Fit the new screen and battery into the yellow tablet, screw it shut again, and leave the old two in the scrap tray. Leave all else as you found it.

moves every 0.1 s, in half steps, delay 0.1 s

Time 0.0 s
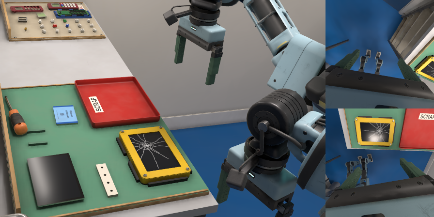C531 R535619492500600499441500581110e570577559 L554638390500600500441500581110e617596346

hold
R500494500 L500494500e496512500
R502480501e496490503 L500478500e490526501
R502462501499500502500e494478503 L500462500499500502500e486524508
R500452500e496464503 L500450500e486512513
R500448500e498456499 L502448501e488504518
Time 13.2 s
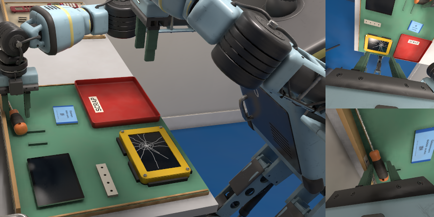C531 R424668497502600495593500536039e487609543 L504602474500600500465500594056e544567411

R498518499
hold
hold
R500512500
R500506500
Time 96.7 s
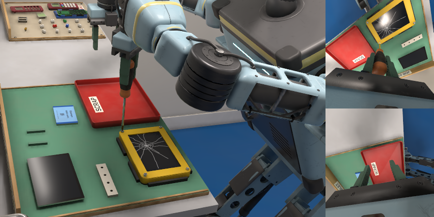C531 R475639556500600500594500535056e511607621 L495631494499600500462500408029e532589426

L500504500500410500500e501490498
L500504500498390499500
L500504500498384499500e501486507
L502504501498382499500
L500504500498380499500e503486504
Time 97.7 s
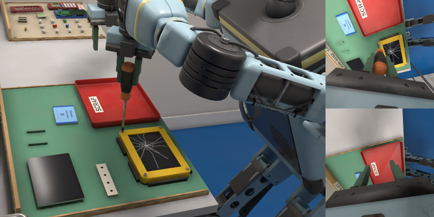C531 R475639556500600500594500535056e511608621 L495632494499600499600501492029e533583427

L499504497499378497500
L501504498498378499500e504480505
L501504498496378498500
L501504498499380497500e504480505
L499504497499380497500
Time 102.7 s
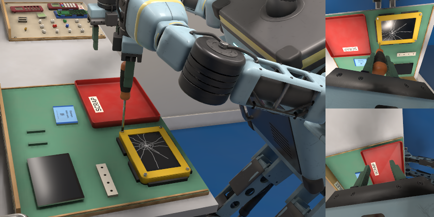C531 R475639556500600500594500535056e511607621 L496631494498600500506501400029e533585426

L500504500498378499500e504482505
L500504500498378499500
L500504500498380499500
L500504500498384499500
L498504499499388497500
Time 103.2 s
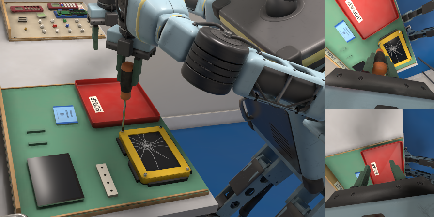C531 R475639556500600500594500535056e511607621 L496631494499600499596501473029e534581427

L498504499499386497500
L501504498498384499500e505482503
L501504498498380499500
L499504497499380497500e506478506
L499504497499378497500
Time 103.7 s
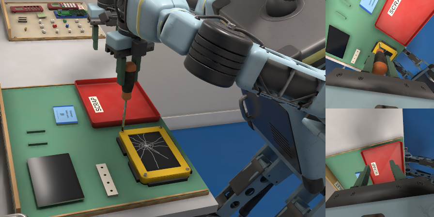C531 R475639556500600500594500535056e511607621 L495631494500600500578500563029e535577427

L501504498499378497500e508476507
L501504498499380497500
L501504498499380497500
L503504499499380497500e510474508
L503504499499378497500
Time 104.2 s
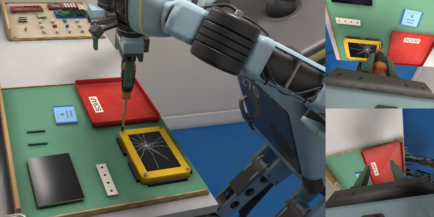C531 R475639556500600500594500535056e511607621 L495632494501600501466499594029e537571428

L503502499498380499500e513468514
L503502499498382499500
L502502501498416499500
L500502500498464499500
hold
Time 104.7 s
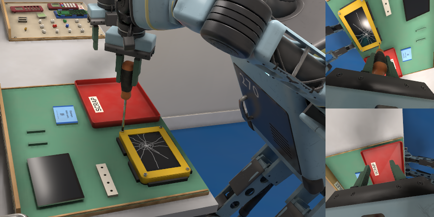C531 R475639556500600500594500535056e511607621 L495632493500600501402500519029e540564431

L500502500500500500500
L500502500500500500500
hold
L500496500
L500490500500504500500
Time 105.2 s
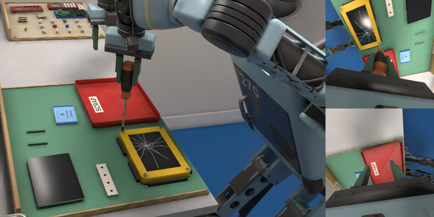C531 R475639556500600500594500535056e511607621 L495632493500600501401500515029e540564431

L500488500500538500500e498502499
L500492500500584500500e491516495
L497498501500610500500e488526493
L497500501500620500500
L499500502500620500500e488528493
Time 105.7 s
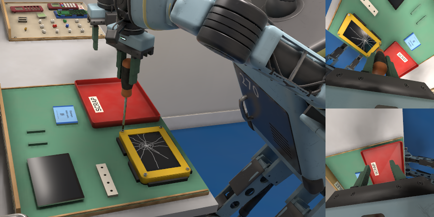C531 R475639556500600500594500535056e511607621 L495630493501600501430500571029e539566430

L501500503502618501500
L501500503502618501500e490522497
L502502501500620500500
L502500501500620500500e491522500
L501500503500622500500
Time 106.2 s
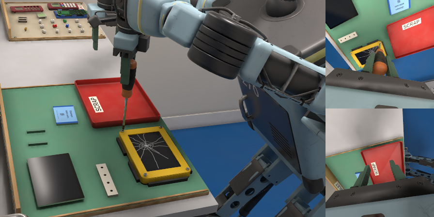C531 R475639556500600500594500535056e511607621 L495630494501600500533500594029e536574428

L501500503500622500500e496516500
L502500501500620500500
L502500501502620501500
L501500498502620501500e495520493
L501500498500620500500
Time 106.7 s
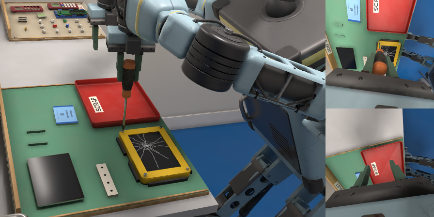C531 R475639556500600500594500535056e511607621 L495630494500600499599500511029e534580428

L503498499500620500500e498512495
L502502501500620500500
L500500500502620501500e497512496
L501500498502620501500
L501498498502620501500
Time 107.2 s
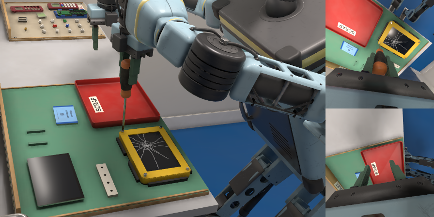C531 R475639556500600500594500535056e511607621 L496630494499600499562500422029e533584427

L499500497500618500500e498514495
L498500499500616500500
L498500499500584500500
L500502500500538500500
L500498500500510500500
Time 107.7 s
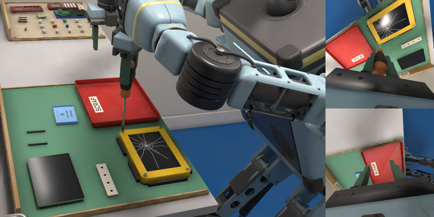C531 R475639556500600500594500535056e511607621 L496630494499600500464500407029e532588426

hold
hold
L500506500
L500514500e499500497
L500514500500470500500e501498498
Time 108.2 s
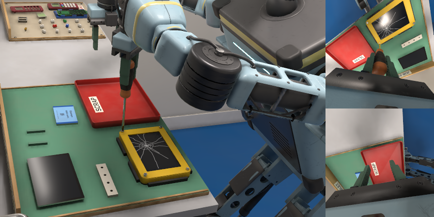C531 R475639556500600500594500535056e512607621 L496630494499600500462500408029e532588426

L500508500500424500500e501492503
L500506500498394499500e502492501
L499504502498382499500
L499504502498380499500e503488504
L500504500498380499500
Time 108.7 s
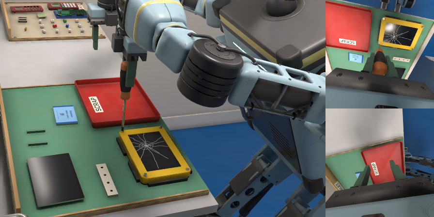C531 R475639556500600500594500535056e511607621 L496631494499600500541500409029e532586426

L498504499498380499500e504482505
L498504499498380499500
L498504499498380499500
L498504499498380499500e502480508
L498504499498380499500
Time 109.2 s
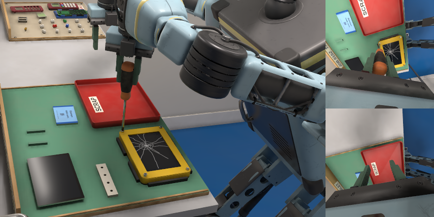C531 R475638556500600500594500535056e511608621 L495631494500600500600500497029e533583427

L498504499498378499500
L498504499498378499500e503482506
L498504499498380499500
L498504499498380499500e506478506
L499504497498380499500
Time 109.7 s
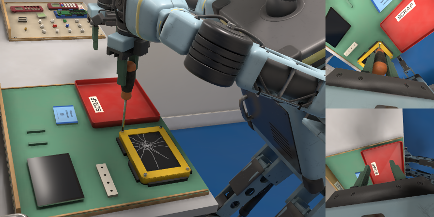C531 R475639556500600500594500535056e511607621 L495631494501600500546500589029e535577428

L499504497498380499500e507478504
L499504497498380499500
L501504498498378499500e511472506
L501504498498380499500
L501504498498382499500
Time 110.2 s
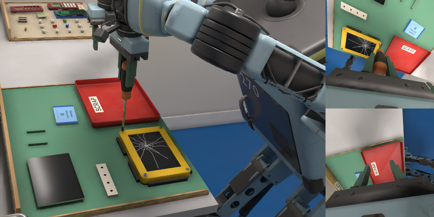C531 R475639556500600500594500535056e511607621 L495631494501600501440500580029e537571428

L501504498498380499500e513470509
L501504498498406499500
L500504500497454501500
hold
hold
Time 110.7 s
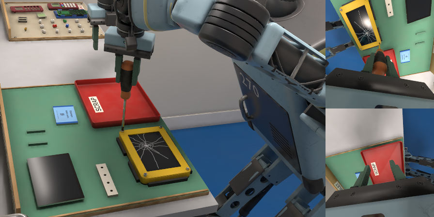C531 R475639556500600500594500535056e511607621 L495631493500600501401500516029e539565430

L498504499500500500500
L500498500
L500490500
L500488500499528502500
L500492500500576500500e494514494
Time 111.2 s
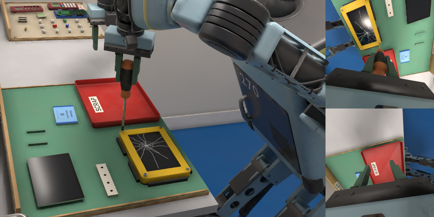C531 R475639556500600500594500535056e511607621 L495630493500600501402500518029e540565430

L499498502500610500500e489524494
L499500502502620501500
L499500502502620501500e489526494
L499500502500620500500
L501500503500618500500
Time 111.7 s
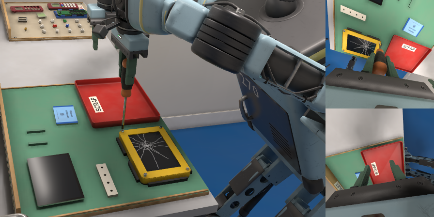C531 R475639556500600500594500535056e511607621 L495630494501600501454499589029e537571428

L501500503500618500500e492522498
L500500500500620500500
L502500501500620500500e494520499
L502502501500620500500
L502500501502620501500e495516497
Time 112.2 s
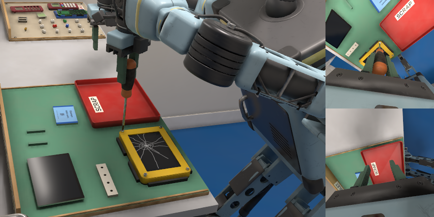C531 R475639556500600500594500535056e511607621 L495630494501600499568500573029e535577428

L502500501502620501500
L502500501500620500500e497514496
L502500501500620500500
L500498500500620500500e498514495
L501500498500620500500
